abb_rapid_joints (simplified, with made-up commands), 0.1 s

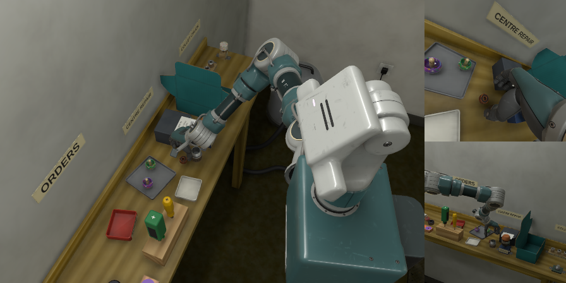R joints 51 75 -99 99 16 -49 111, 430 -443 75, 0 -1 -100, 75 -66 1, 67, tips 15 6 124, 21 88 125, 4 87 125, -12 87 121, -28 90 109. Torso joints 915. Base. Camera 221 311 1185, 8 -59 -81, -99 -12 0
MoveAbsJ [50.8,75.3,-98.8,99.2,16.0,-49.1,110.7], v10, fine, tool0;
g_MoveTo 66.6;
Set_thumb [14.7,5.9,124.0];
Set_index [21.3,87.8,125.1];
Set_middle [4.3,87.3,124.8];
Set_ring [-12.4,87.4,121.4];
Set_little [-28.0,90.0,109.0];
Set_torso [915.4];
Set_base [0.0,0.0,0.0];

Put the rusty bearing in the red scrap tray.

MoveAbsJ [49.7,74.1,-98.8,97.7,14.8,-48.6,112.0], v100, fine, tool0;
g_MoveTo 66.4;
Set_thumb [14.8,5.2,124.0];
Set_index [21.3,87.6,125.1];
Set_middle [4.4,87.8,124.8];
Set_ring [-12.4,87.6,121.4];
Set_little [-27.9,90.0,109.1];
Set_base [-0.2,0.0,0.0];
